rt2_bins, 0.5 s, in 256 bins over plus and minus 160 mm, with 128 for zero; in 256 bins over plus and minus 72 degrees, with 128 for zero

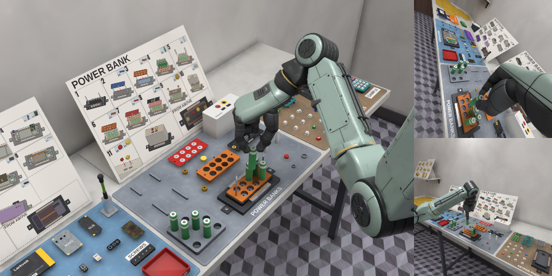R 514 -60 987, 1 2 -100, 58 81 2, 4, tips 19 40 148, 22 72 150, 8 54 76, -13 51 67. Base. Camera -53 497 1665, 62 -46 -64, -62 -79 -3

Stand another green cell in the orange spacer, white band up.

0 131 113 98 128 128 128 255 128 128 128 128 128 128 128 128 128 128 128 128 128 128 128
